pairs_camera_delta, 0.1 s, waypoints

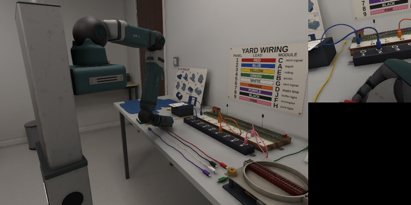R 64 133 1131, -4 43 90, 100 -7 7, 2, tips 16 34 125, 16 58 126, 6 44 73. Base. Camera 417, -4 -97 -24

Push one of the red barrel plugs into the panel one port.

position x=+1 y=+3 z=+0 rotation rx=+5.7 ry=+1.7 rz=+0.8 grip=-2 thumb thumb_x=-1 thumb_y=+2 thumb_z=+0 index index_x=+1 index_y=-3 index_z=-1 middle middle_x=+0 middle_y=+0 middle_z=+0 | base forward=+0 left=+0 turn_left=-0.1
